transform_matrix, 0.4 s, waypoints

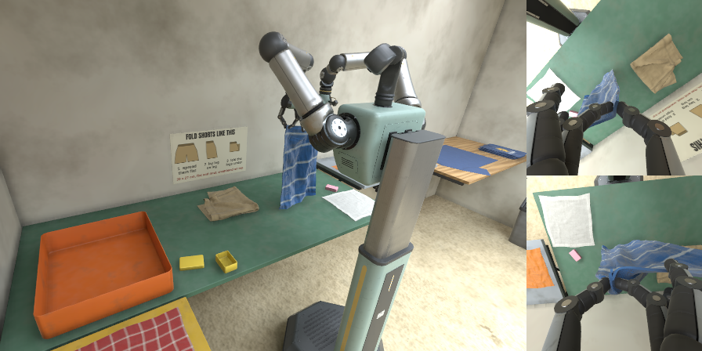R 457 -97 491, 1 0 -100, 0 100 0, 2, tips 0 -13 143, 23 78 145, 0 7 143, -23 83 144. L 458 112 491, 1 2 -100, 71 70 2, 0, tips 0 10 144, 23 -77 146, 0 -8 145, -23 -77 145. Base. Camera -595 946 830, 75 -51 -42, -53 -84 7
right matrix: -1.000 0.002 0.008 0.457 0.002 1.000 0.004 -0.097 -0.008 0.004 -1.000 0.491; gripper: 0.002; thumb: 0.000 -0.013 0.143; index: 0.023 0.078 0.145; middle: 0.000 0.007 0.143; ring: -0.023 0.083 0.144
left matrix: -0.701 0.713 0.006 0.458 0.713 0.701 0.017 0.112 0.008 0.016 -1.000 0.491; gripper: 0.000; thumb: 0.000 0.010 0.144; index: 0.023 -0.077 0.146; middle: 0.000 -0.008 0.145; ring: -0.023 -0.077 0.145
base: 0.000 0.000 0.000

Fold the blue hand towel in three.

right matrix: -1.000 0.010 0.004 0.431 0.010 1.000 -0.006 -0.097 -0.004 -0.006 -1.000 0.481; gripper: 0.000; thumb: 0.000 0.007 0.134; middle: 0.000 -0.018 0.128; ring: -0.023 0.088 0.140
left matrix: -0.694 0.720 -0.005 0.431 0.720 0.694 0.007 0.110 0.009 0.001 -1.000 0.492; thumb: 0.000 0.001 0.140; middle: 0.000 0.005 0.139; ring: -0.023 -0.077 0.146
